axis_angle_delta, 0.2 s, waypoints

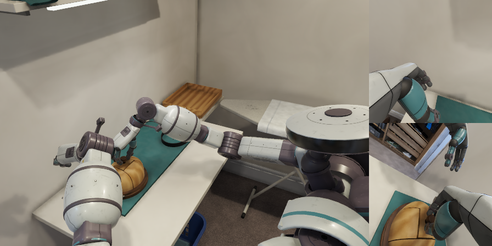R 884 29 159, 20 -3 -98, 30 95 3, 19, tips 21 38 153, 30 78 155, 6 76 153. L 899 226 280, 36 -50 -79, -81 -58 0, 70, tips 21 -13 153, 30 -103 154, 6 -103 155. Base. Camera 129 717 936, 46 -72 -52, -85 -53 -1

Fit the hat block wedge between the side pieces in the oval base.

right position: -0.1 0.0 -0.4; rotation: -0.63 -0.31 0.72 0.8; gripper: 0.3; thumb: 0.2 1.4 -0.4; index: -0.1 -1.3 -0.4; middle: 0.0 -0.2 -0.1
left position: 0.0 0.0 0.0; gripper: 7.0; thumb: 0.0 0.1 0.0; index: 0.0 0.0 0.0; middle: 0.0 -0.1 0.0
base: 0.0 0.0 0.0
